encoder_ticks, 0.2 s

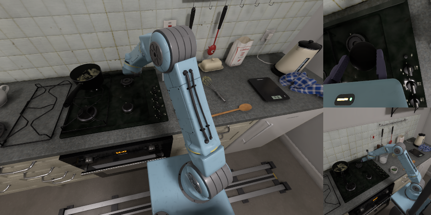R joints -18 35 6 94 -64 27 -115, 683 197 115, 64 -4 -77, -5 -100 1, 69. Torso joints 529. Base. Camera 13 170 597, 60 -11 -79, -19 -98 0
1841,2450,2116,3119,1325,2355,743,69,529,0,0,2048

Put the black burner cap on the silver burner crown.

1793,2520,2096,3052,1333,2361,752,60,529,0,0,2048
